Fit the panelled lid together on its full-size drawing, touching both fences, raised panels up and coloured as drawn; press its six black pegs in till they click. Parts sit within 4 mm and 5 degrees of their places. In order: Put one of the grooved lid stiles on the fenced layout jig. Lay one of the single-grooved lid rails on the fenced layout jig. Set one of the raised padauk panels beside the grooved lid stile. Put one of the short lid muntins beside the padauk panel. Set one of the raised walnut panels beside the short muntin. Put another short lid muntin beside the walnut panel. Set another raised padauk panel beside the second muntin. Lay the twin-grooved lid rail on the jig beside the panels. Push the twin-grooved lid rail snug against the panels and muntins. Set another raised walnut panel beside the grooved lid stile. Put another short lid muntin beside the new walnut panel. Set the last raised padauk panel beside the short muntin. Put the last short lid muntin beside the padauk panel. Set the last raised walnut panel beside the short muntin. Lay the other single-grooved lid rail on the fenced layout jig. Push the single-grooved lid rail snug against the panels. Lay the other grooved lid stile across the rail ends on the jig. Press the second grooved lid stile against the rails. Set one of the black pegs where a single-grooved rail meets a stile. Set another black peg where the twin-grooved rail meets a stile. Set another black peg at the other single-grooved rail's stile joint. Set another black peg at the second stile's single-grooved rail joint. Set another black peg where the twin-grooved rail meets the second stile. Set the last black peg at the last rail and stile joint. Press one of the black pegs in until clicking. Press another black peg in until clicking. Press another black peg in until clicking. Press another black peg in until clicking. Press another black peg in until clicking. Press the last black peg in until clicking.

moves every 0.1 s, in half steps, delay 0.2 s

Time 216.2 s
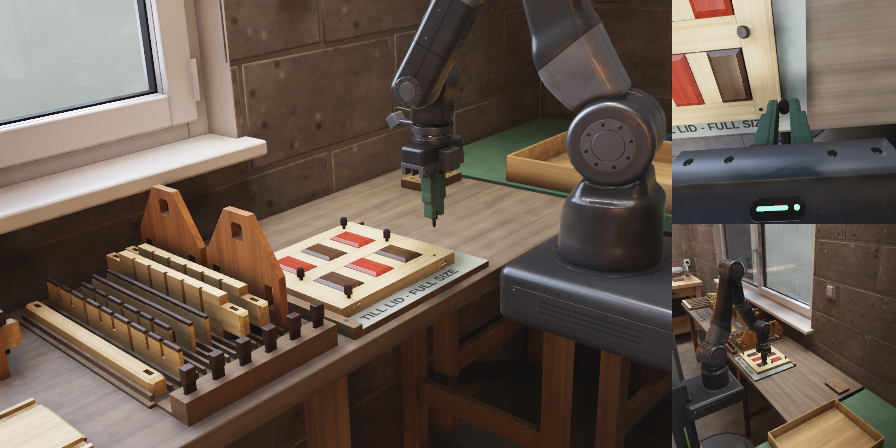C520 R530618571500600501571499571011e550474541

hold
R500500500500500500500
hold
hold
hold
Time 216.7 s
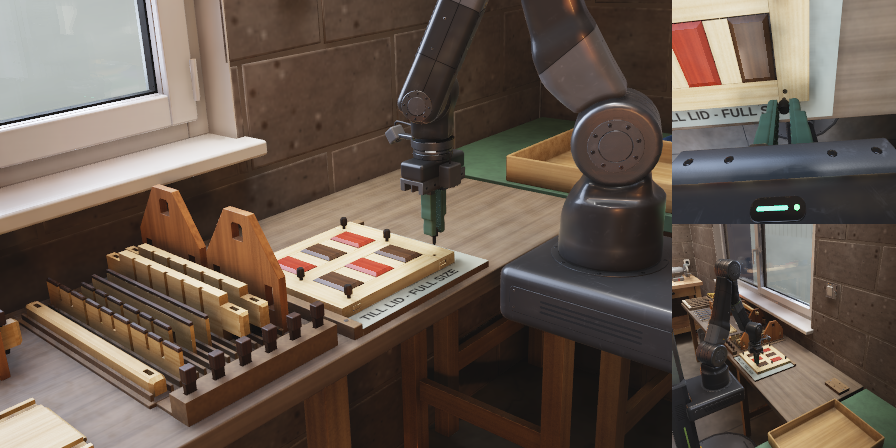C520 R528621561500600500571500571011e546475537

hold
R500500502
hold
R502500502
hold
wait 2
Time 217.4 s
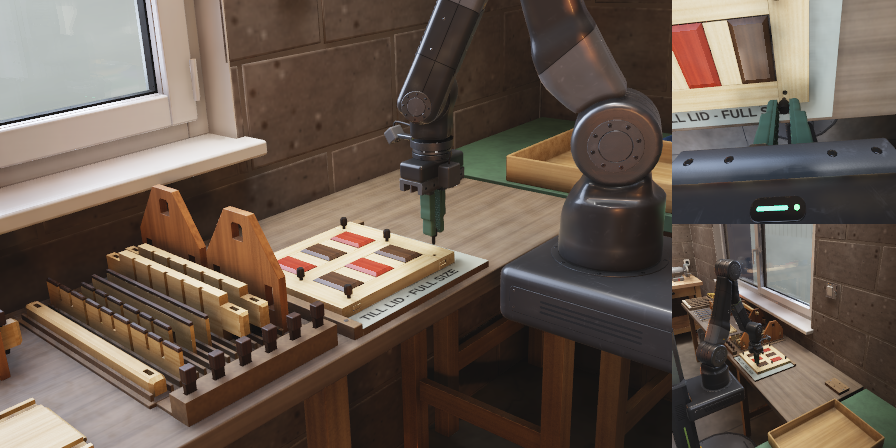C520 R528621561500600500571500571011e546475537

R502512500
R502524500
R502526500
R502520500
R500518500
R500516500
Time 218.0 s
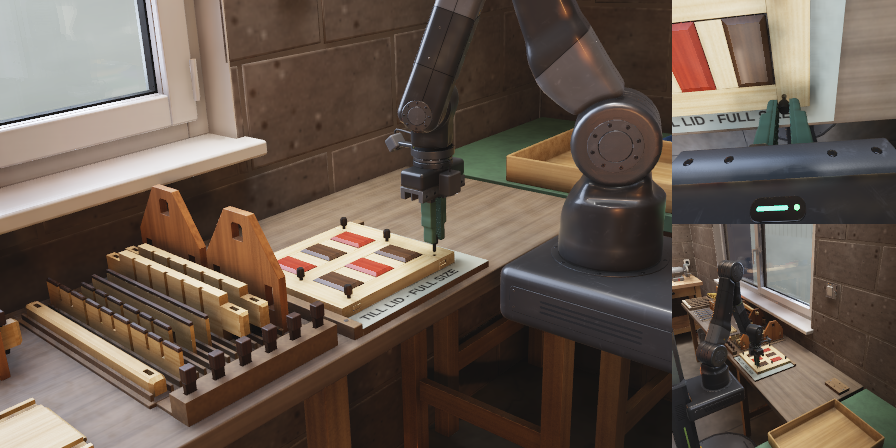C520 R529625561500600500571500571011e541478539

R500508500
hold
hold
R500502500500500500511
hold
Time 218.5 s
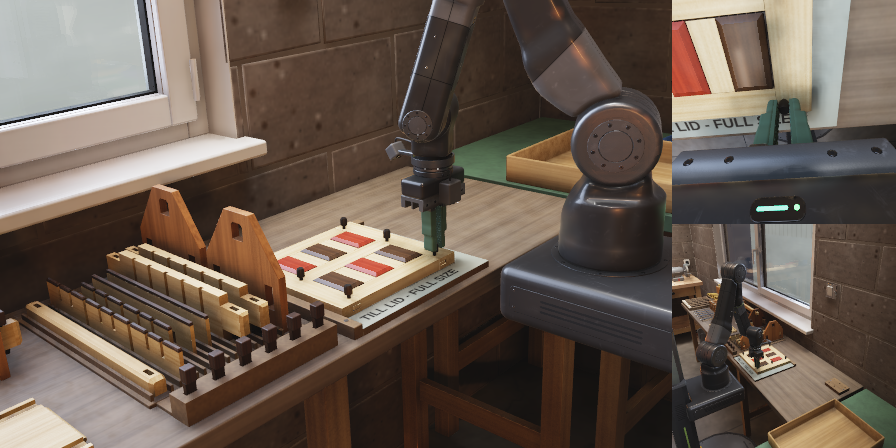C520 R529628561500600500571500571011e537480540

hold
hold
hold
hold
R502486500
R502466500
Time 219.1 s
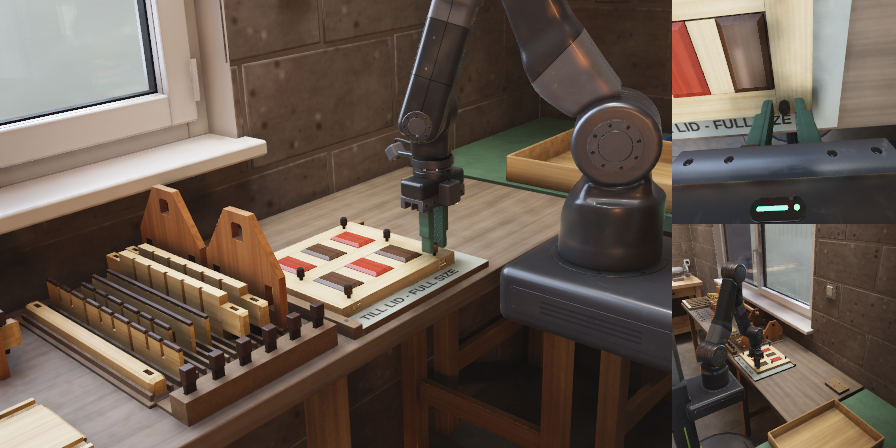C520 R528629561500600500571499571022e537480541

R502464500500500502478
R502480498
hold
R500500500
hold
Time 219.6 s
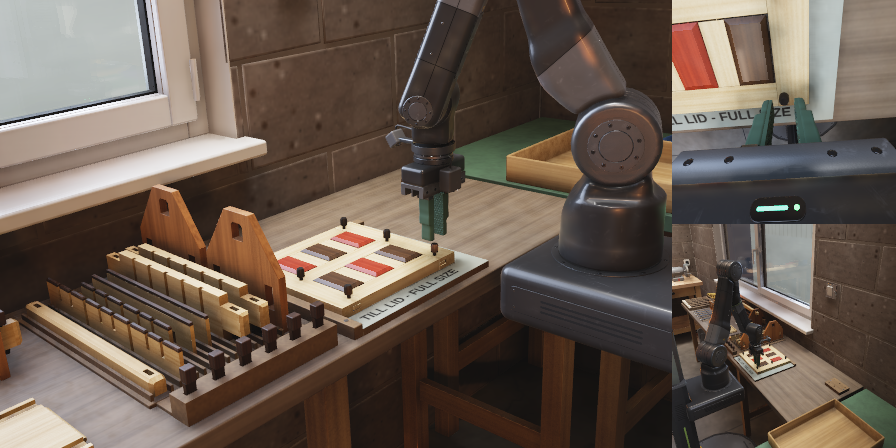C520 R529623561500600500571500571022e544476538

hold
hold
hold
R502504500
R502514500
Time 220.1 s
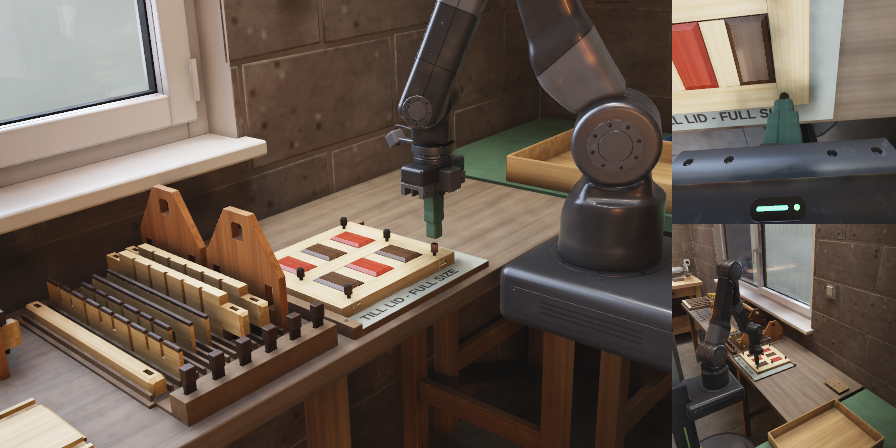C520 R528623561500600500571500571000e544476538

R502520502
R500520502
R500516500
R500516498
R500520498
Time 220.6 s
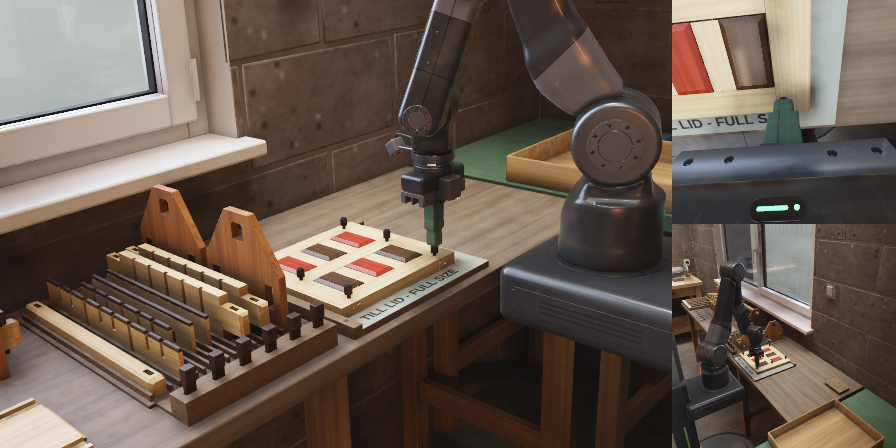C520 R528627561500600500571500571000e540479540

R500524500
R500522500
hold
R500522498
hold
hold
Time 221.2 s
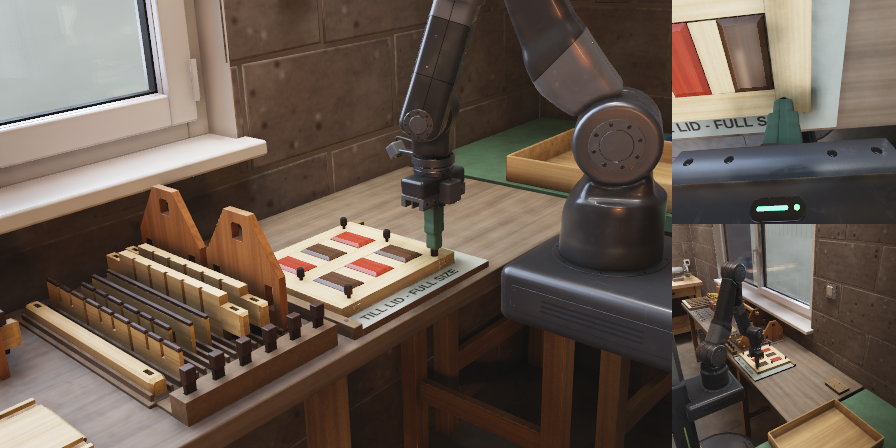C520 R528628561499600501571500571000e537480541

R498492500
R492468506
R470464532
R445480557
R432494572
R432500570
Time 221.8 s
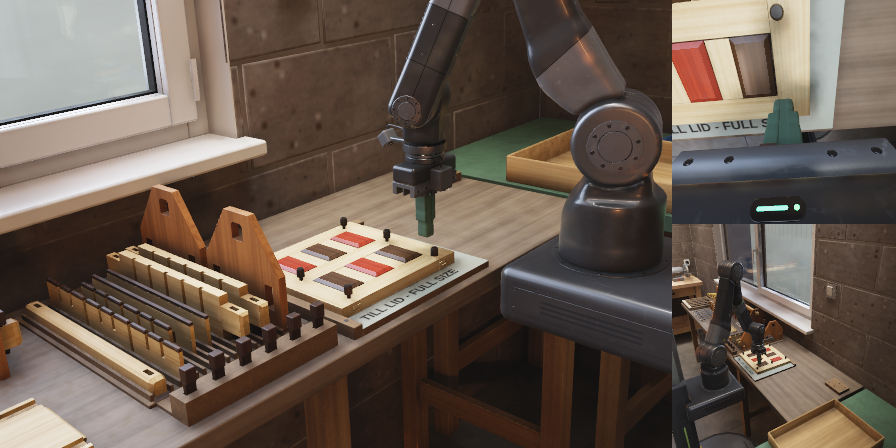C520 R524623566499600500571500571000e543477540

R449510553
R468520534
R485520517
R496516504
R502516498500500500500
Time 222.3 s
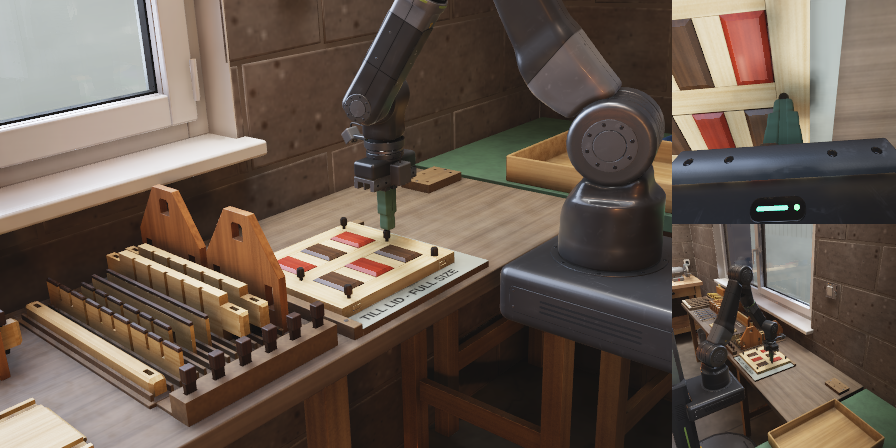C520 R510626580500600500571500571000e536483549

R502520498
R502524498
R502522498
R502524498
hold
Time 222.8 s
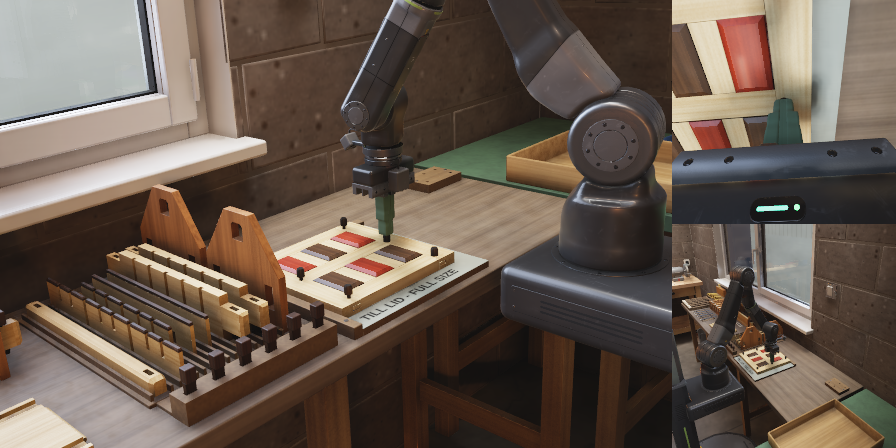C520 R509628580500600500571500571000e533485550

hold
R500492500
R494468506
R470464532
R445480557
R432494570
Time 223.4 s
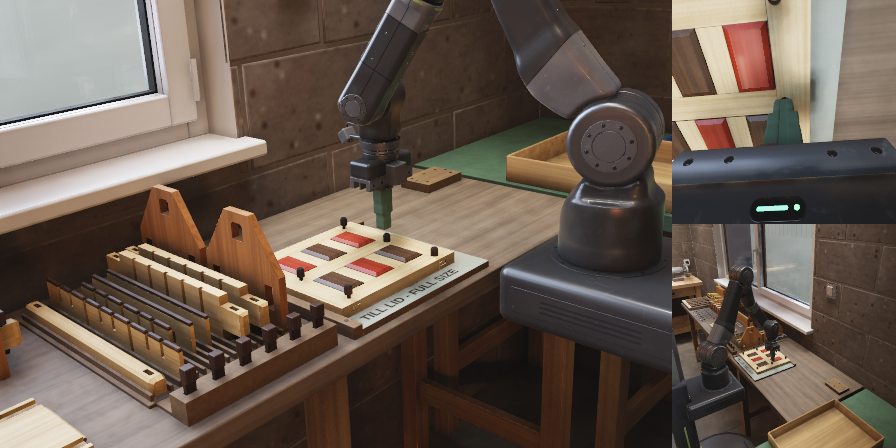C520 R508624582500600500571500571000e535484549

R433500568
R451510551
R470518534
R485518515
R496516504
